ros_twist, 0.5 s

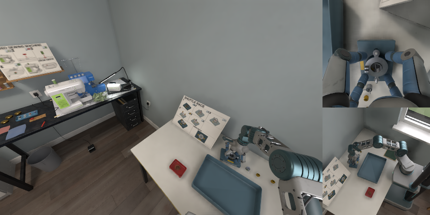R 650 107 802, 0 0 -100, 85 -52 0, 67, tips 0 -43 157, 42 0 157, 0 43 157, -43 0 157. Base. Camera 4 221 1564, 58 53 -62, 67 -74 0

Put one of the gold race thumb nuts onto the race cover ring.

twist: {linear: {x: -0.001, y: -0.009, z: 0.056}, angular: {x: -0.01, y: 0.01, z: 0.10}}
gripper: {position: 0.044}
thumb: {thumb_x: 0.000, thumb_y: 0.023, thumb_z: 0.000}
index: {index_x: -0.024, index_y: 0.000, index_z: 0.000}
middle: {middle_x: 0.000, middle_y: -0.022, middle_z: 0.000}
ring: {ring_x: 0.024, ring_y: 0.000, ring_z: 0.000}
cmd_vel: {linear: {x: 0.000, y: 0.000}, angular: {z: 0.000}}
